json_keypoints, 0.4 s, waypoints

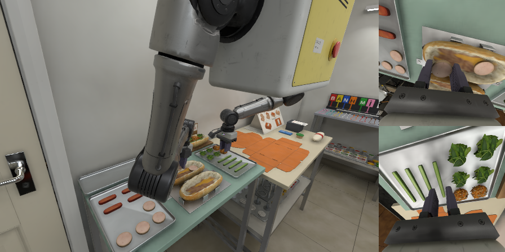R 294 -258 75, 0 0 -100, 100 -3 0, 20. L 311 54 82, 0 20 -98, 0 -98 -20, 40. Camera -201 462 514, 69 -63 -35, -66 -75 4
{"right": {"points": [294.0, -257.9, 195.4, 274.5, -257.7, 75.4, 314.0, -259.0, 75.5]}, "left": {"points": [311.3, 29.8, 199.4, 311.2, 24.6, 75.8, 311.1, 83.7, 88.1]}}

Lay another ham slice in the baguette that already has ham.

{"right": {"points": [293.9, -257.7, 195.4, 274.4, -257.5, 75.3, 313.9, -258.7, 75.4]}, "left": {"points": [311.1, 31.0, 184.6, 311.1, 26.9, 61.2, 311.0, 83.2, 72.8]}}
